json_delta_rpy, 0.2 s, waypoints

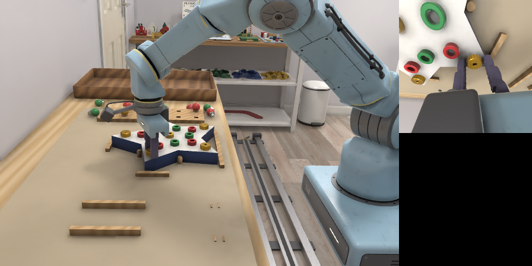R 580 -40 822, 0 0 -100, -40 92 0, 31. Base. Camera 497 737 1181, -4 -92 -38, -100 3 3

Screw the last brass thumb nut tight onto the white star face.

{"arm": {"position": {"x": 5.6, "y": 4.6, "z": 0.7}, "rotation": {"roll": 0.0, "pitch": 0.0, "yaw": 27.2}}}
